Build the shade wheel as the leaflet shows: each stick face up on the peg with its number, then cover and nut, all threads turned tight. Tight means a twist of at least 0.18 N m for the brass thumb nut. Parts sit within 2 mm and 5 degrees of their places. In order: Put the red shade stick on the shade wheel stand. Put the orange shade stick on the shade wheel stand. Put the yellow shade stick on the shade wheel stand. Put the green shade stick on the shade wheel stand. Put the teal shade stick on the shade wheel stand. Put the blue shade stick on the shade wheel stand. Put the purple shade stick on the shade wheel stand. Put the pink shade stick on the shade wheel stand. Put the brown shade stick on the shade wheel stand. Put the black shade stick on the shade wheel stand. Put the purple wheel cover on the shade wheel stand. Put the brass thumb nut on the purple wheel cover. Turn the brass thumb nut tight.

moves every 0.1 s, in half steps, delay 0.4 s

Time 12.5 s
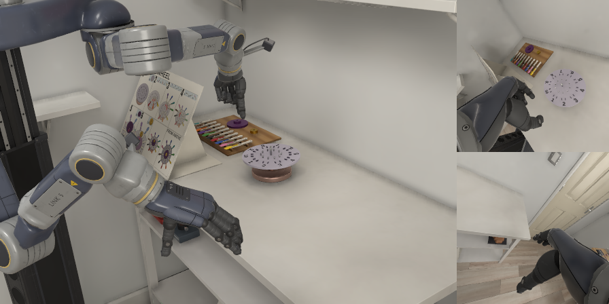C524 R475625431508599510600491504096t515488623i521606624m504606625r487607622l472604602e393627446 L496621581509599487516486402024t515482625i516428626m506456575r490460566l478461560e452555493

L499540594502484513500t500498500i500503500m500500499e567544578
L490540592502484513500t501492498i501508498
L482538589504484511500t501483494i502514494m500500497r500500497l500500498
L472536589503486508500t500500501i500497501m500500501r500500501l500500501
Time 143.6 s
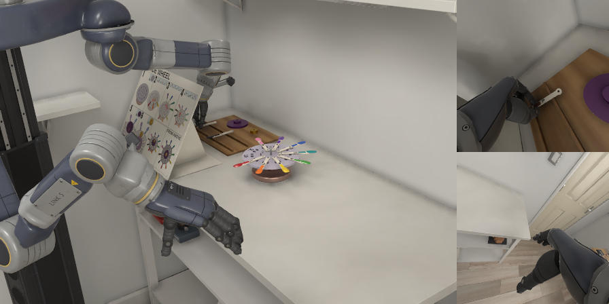C524 R476625431508599510600491504096t515488623i521606624m504606625r487607622l472604602e393627446 L457671693494600496552500415000t515463624i516443625m506456571r490460563l479461556e480588601

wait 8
L500478497500498500500
L504460493500496500500
L517458480498484499500
L529464467497472497500
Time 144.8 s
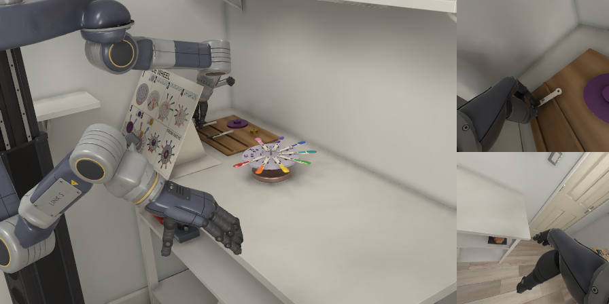C524 R476625431508599510600491504096t515488623i521606624m504606625r487607622l472604602e393627446 L457671693494600496552500415000t515463624i516442625m506456567r491460560l480462555e480588601

L538470459497468497500
L542474454497466497500
L543476453498464496500
L542480451497462495500
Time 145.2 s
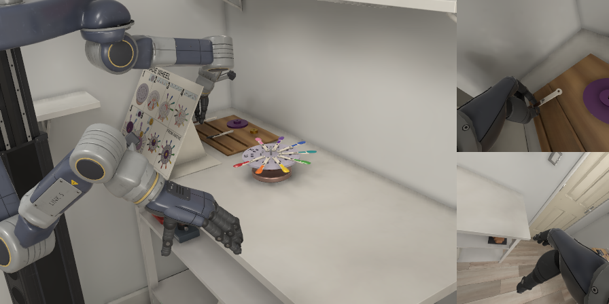C524 R476625431508599510600491504096t515488623i521606624m504606625r487607622l472604602e393627446 L460664690495600495560499420000t515463624i516442625m506456567r491460560l480462555e483583597

L543482447495462496500
L542482444497464497500
L545482441498464496500
L546484437498464493500
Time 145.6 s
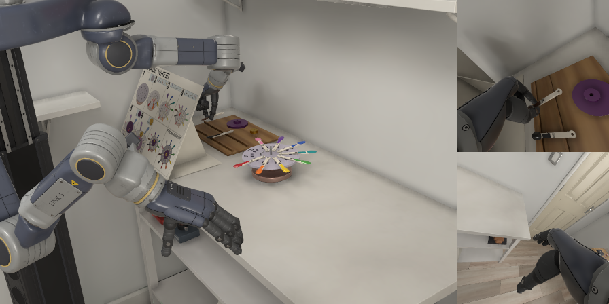C524 R476625431508599510600491504096t515488623i521606624m504606625r487607622l472604602e393627446 L469659681499600494577497436000t515463624i516442625m506456567r491460560l480462555e486582592

L546484431498464493500
L544486427498464496500
L543488421498464496500
L542488420498464496500
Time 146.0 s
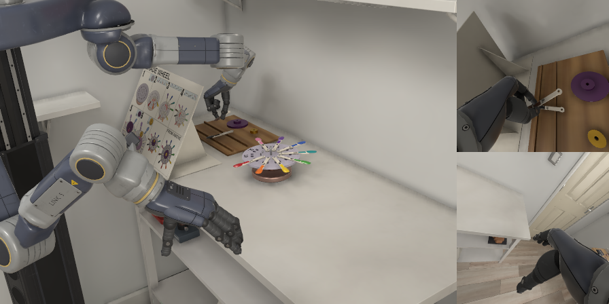C524 R476625431508599510600491504096t515488623i521606624m504606625r487607622l472604602e393627446 L479655669504600493592494461000t515463624i516442625m506456567r491460560l480462555e489580587

L536490423498462496500
L531492427498462496500
L525492434500464497500
L521494442500464497500
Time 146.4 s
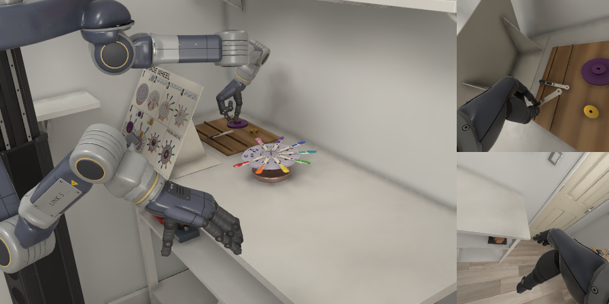C524 R476625431508599510600491504096t515488623i521606624m504606625r487607622l472604602e393627446 L491652650510599495599489491000t515463624i516442625m506456567r491460560l480462555e493576576

L516494450498464499500
L514494459498464499500
L513494464498464499500
L509494468498462499500
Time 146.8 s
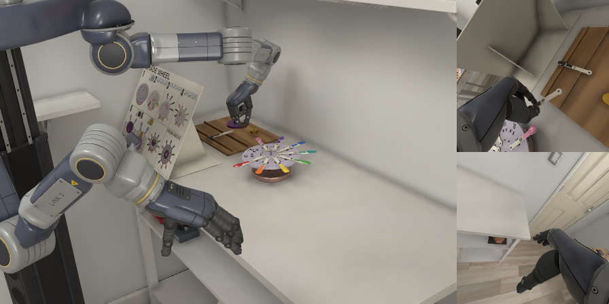C524 R476625431508599510600491504096t515488623i521606624m504606625r487607622l472604602e393627446 L498650636513599498598487516000t515463624i516442625m506456567r491460560l480462555e494573570

L508496472500462497500
L508496475501464498500
L507494477500464500500
L506494481498464499500
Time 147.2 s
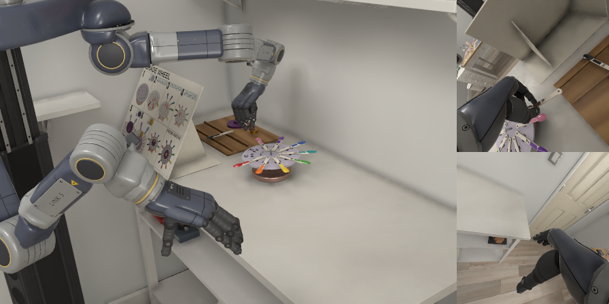C524 R476625431508599510600491504096t515488623i521606624m504606625r487607622l472604602e393627446 L502649626514599502589486543000t515463624i516442625m506456567r491460560l480462555e494571568

L504494483500464497500
L504494483501464498500
L505494485500464500500
L505494488500462500500
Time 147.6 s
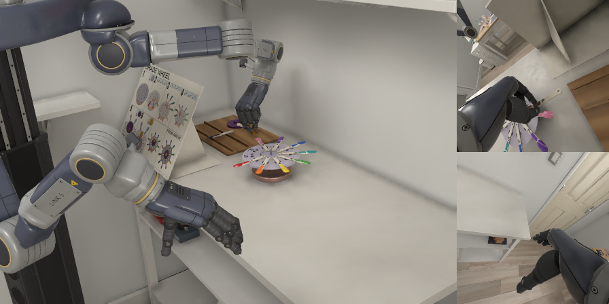C524 R476625431508599510600491504096t515488623i521606624m504606625r487607622l472604602e393627446 L504648620513599507571486569000t515463624i516442625m506456567r491460560l480462555e495568567

L505496488500462500500
L505496488498464499500
L503494490501464498500
L502494491501464498500
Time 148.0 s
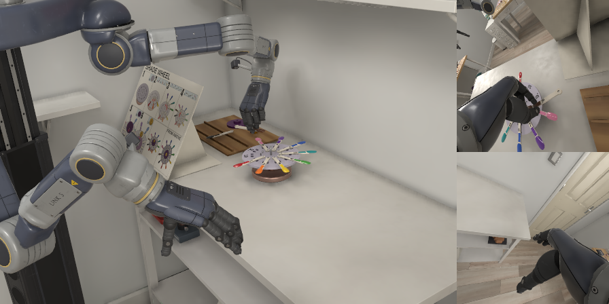C524 R476625431508599510600491504096t515488623i521606624m504606625r487607622l472604602e393627446 L506647617511599511548485587000t515463624i516442625m506456567r491460560l480462555e495566567

L503494490501464498500
L504494493500464500500
L502494494500464500500
L502494494500464500500
